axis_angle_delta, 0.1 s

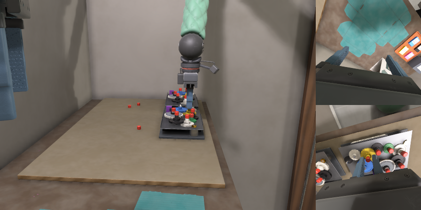R 250 -579 892, 0 0 -100, 42 91 0, 23. L 739 -13 1093, 0 0 -100, 0 100 0, 110. Base. Camera 693 297 1153, -33 -91 -26, -94 34 0

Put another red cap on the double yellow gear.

right position: 0.0 -0.1 0.2; rotation: 0.38 -0.80 0.46 0.2; gripper: 2.8
left position: 0.0 0.0 0.0
